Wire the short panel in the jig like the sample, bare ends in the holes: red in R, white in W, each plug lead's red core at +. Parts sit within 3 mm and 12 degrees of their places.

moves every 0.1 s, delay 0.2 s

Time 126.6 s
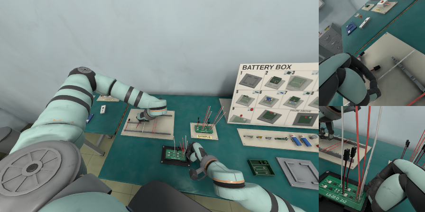C548 R520627294448584518521492598000t518537568i514541605m505537563e600606224 L469630339502599513599500489000t514466590i516456592m506463555e430550332 E529539

hold
Lt500498499i500502499m500500499
Lt499500500i500501500m500500499
Lt500501500i500499500m500500501
Lt500502500i500498500m500500501
Lt500503500i499497500
Lt500504500i499495500m500500502
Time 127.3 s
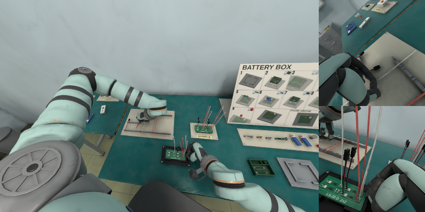C548 R520627294448584518521492598000t518537568i514541605m505537563e600606224 L469630339502599513599500489000t514467591i516456592m506463555e430550332 E529539

Lm500501503
Lm500501504
Lm500501503
Ri499505500 Lm500500503
L500497499
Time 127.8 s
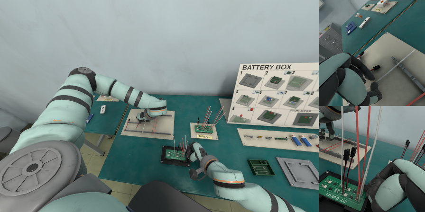C548 R520627294448584518521492598000t518537568i514541605m505537563e600606224 L469630339502599513599500489001t514471590i515451592m506464558e430550332 E529539

L500496499
Ri499506501 L500494499m500499501
L500492499
Ri499507501 L500490499
Ri499507501 L500490499
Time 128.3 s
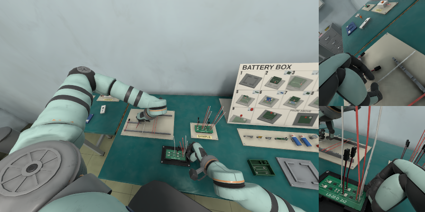C548 R520627294448584518521492598000t518537568i514540605m505537563e600606224 L469628339502599513599500489001t514471590i515451592m506464561e429549332 E529539

Ri499507501 L499489500500497500500
Ri499507501 L497488500500493500500
Ri499508501 L495489500501486500500
L494491500501480500500
L492492500501476501500
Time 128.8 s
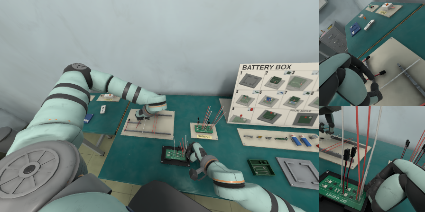C548 R520627294448583518521492598000t518537568i514541605m505537563e600606224 L468623339501599513600500495002t514471590i515451592m506463562e428546331 E529539

Ri498508501 L492492501501475501500
Ri498509501 L492492501501475500500
L491493500501475500500
L491494501501475501500
L491494501501475501500
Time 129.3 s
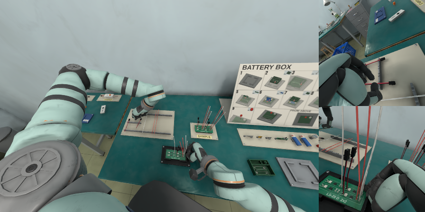C548 R520627294448583518521492598000t518537568i514541605m505537563e600606224 L464619340495599514593500538002t514471590i515451592m506463562e425546330 E529539

Ri498509501 L492494501501475501500
L492494501501475501500
L493494500500475501500
Ri498510501 L495495500500475501500
L496496500501475501500
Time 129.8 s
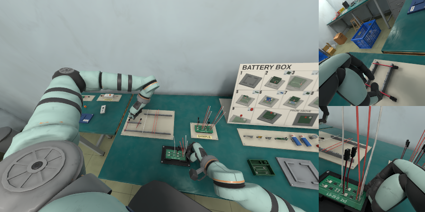C548 R520627294448583518521492598000t518537568i514541605m505537563e600606224 L459616341487599511564500577002t514471590i515451592m506463562e419548328 E529539

L497496500501475501500
L498495500500475501500
L500496500500476501500e492511495
L502497500500476501500
L503497500500475501500
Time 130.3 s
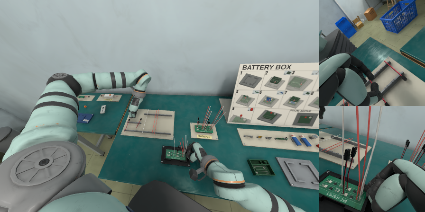C548 R520627294448583518521492598000t518537568i514541605m505537563e600606224 L456614341481598503516500599002t514471590i515451592m506463562e413553325 E529539

Ri498510502 L504497499500475501500
L506498499500475501500
L507498499500475501500
Ri498511502 L508498499500475501500
Ri498511502 L509499498500475501500
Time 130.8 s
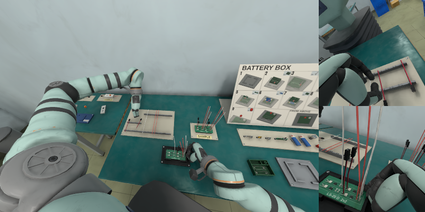C548 R520627294448584518521492598000t518537568i514541605m505537563e600606224 L458614341480598494473500596002t514471590i515451592m506463562e409557323 E529539

Ri498511502 L510500498499475501500
L510500499499475500500
L511500498500475500500
L511501498499475501500
L510502498499475501500
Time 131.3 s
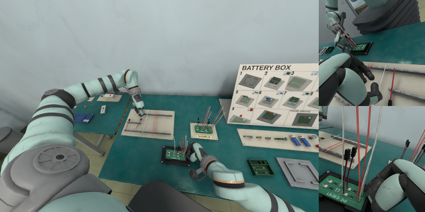C548 R520627294448584518521492598000t518537568i514542605m505537563e600606224 L464614340483597484431500572002t514471590i515451592m506463562e404562319 E529539

L510503498499475500500
L509503498499474500500
L508503498499476500500
L506503499499481500500
L504504499500486500500
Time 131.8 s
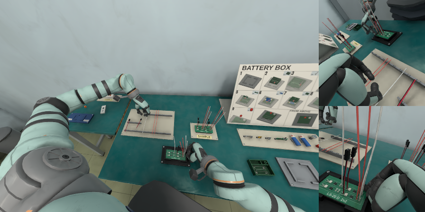C548 R520627294448584518521492598000t518537568i514542605m505537563e600606224 L470616339493597475404500527002t514471590i515451592m506463562e397566311 E529539

L503506498500491500500
L503504498500496500500
L502501499
hold
hold
